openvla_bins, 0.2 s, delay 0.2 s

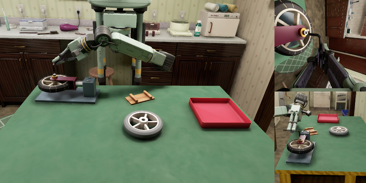R -364 -143 905, -89 39 25, -46 -79 -41, 5. Base. Camera 486, 4 -88 -48

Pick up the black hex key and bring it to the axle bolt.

127 129 128 128 128 128 1 128 128 128
